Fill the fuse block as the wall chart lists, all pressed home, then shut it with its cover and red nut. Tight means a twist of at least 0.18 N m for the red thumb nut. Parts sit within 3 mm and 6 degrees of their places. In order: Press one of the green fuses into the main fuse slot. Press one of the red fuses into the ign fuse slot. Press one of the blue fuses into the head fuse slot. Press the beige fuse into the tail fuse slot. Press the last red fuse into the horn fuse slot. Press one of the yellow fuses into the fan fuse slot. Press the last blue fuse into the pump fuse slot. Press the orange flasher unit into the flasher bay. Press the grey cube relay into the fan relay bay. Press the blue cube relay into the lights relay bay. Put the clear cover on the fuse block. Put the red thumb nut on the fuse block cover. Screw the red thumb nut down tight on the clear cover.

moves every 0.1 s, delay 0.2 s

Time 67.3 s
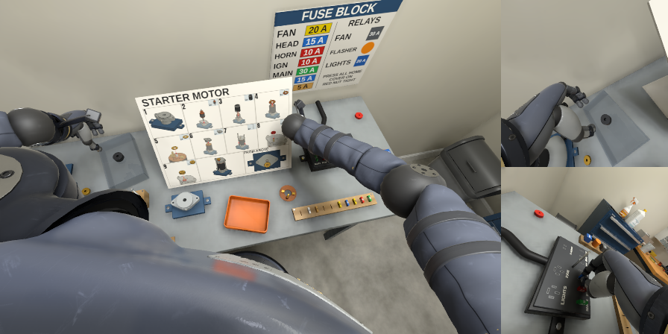C563 R566665348521598499598479498000t513550619i516561626m506545562r490543556l478541551e570591287 L391636343500600500532500405044t515483624i523423625m506424625r490460566l479461560e370538264 E523563

R498503499498499501500t507523486i508458477
R498503499
Rt507523487
Ri508459478
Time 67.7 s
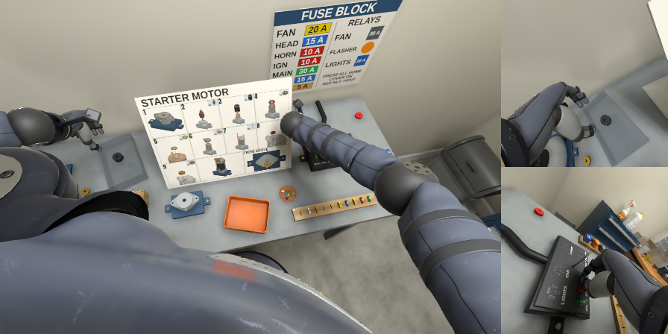C563 R566665348522597495598478500000t513550619i516561626m506545562r490543556l478541551e568590287 L391636343500600500532500405044t515483624i523423625m506424625r490460566l479461560e369537263 E523563

hold
hold
R499503500499500502500t506517491i507465484
R500502500499500503500t505513494i505469487
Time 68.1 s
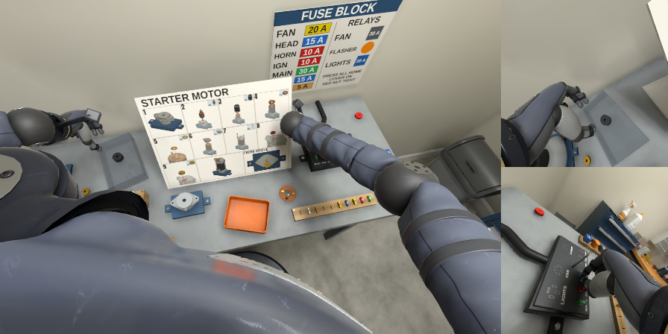C563 R566665348522597494598478500000t513550620i516561626m506545562r490543556l478541551e568590288 L391636343500600500532500405044t515483624i523423625m506424625r490460566l479461560e369537264 E523563

R500501500499500503500t505510495i505473489
R500501501499500504500t505510496i504477491
R500502501t504509496i503480492
Rt504508497i503482494
